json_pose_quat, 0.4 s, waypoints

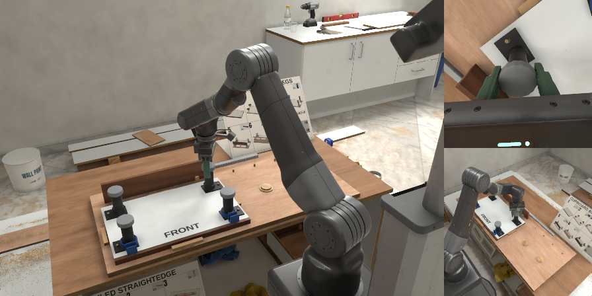R 621 113 933, 0 0 -100, -87 49 0, 48. Base. Camera -508 520 1671, 81 -33 -48, -39 -92 -3
{"arm": {"position": [0.621, 0.113, 0.933], "rotation": [0.000, 0.507, -0.862, 0.000], "gripper": 0.048}, "base": [0.000, 0.000, 0.000]}

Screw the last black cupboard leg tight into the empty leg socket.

{"arm": {"rotation": [0.001, 0.055, -0.999, 0.000], "gripper": 0.039}}
